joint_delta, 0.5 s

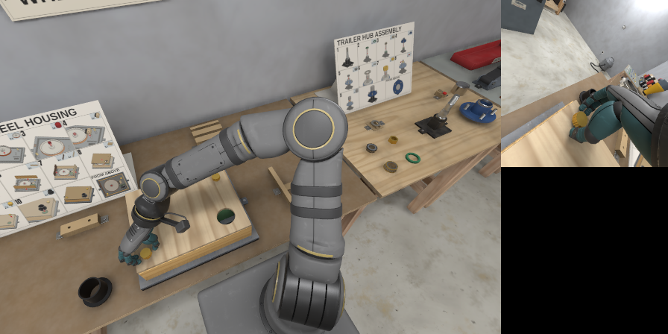R joints 37 41 79 124 -10 33 -63, 300 271 900, 0 0 -100, -25 97 0, 33, tips 11 16 104, 18 61 105, 3 61 105. Torso joints 518. Base. Camera 9 127 1484, 57 -26 -78, -41 -91 0

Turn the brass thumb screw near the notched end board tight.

R261708459209353980098497t501502500i500501500m500499500 B500500500
